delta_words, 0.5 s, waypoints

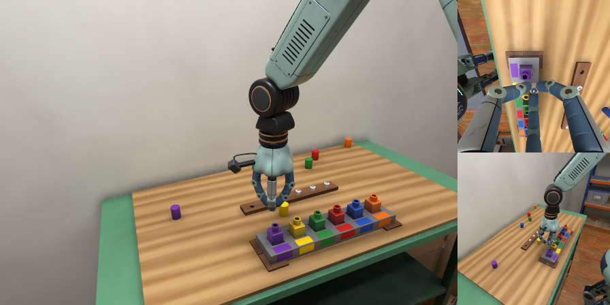R 77 390 562, -1 100 1, 18 -1 98, 10, tips 0 -13 146, 12 7 146, -11 6 146. Base. Camera 1376, -3 42 91, 100 6 0

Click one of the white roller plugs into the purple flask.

R right 5 down 11 near 19 tipaway 0 close 10t500514492i481489487m519489488 B500500500
